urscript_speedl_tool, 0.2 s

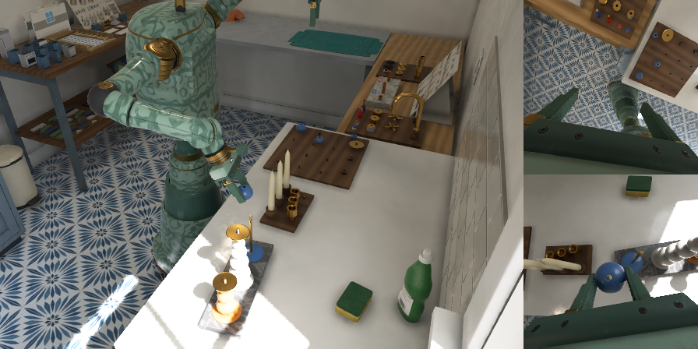R -47 753 956, 49 87 -12, -22 -1 -98, 48. L 219 511 1796, 1 100 0, -23 0 -97, 110. Base. Camera 945, 0 59 81, 100 -1 0

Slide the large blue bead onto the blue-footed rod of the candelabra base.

speedl(in_tool([-0.004, 0.187, -0.031, -0.08, 0.00, 0.16]), a=5) # right
rq_move(149) # right
speedl(in_tool([0.000, 0.000, 0.000, 0.00, 0.00, 0.00]), a=5) # left
rq_move(0) # left
set_base([0.000, 0.000, 0.00])
